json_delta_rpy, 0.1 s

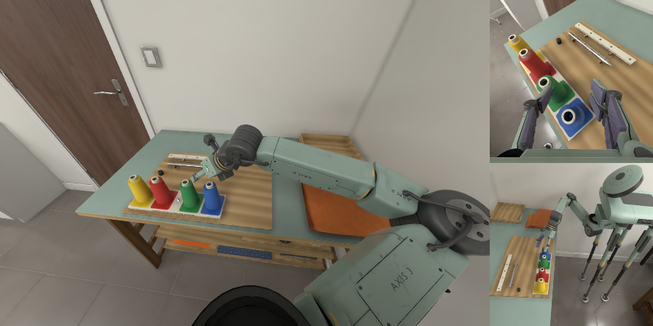R 624 174 932, 36 57 -73, 75 -64 -13, 66. Base. Camera 241 7 1311, 76 7 -64, 9 -100 0

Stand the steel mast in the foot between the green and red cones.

{"arm": {"position": {"x": 5.1, "y": 2.3, "z": 0.1}, "rotation": {"roll": 0.6, "pitch": 2.1, "yaw": -3.7}, "grip": 0.32}}
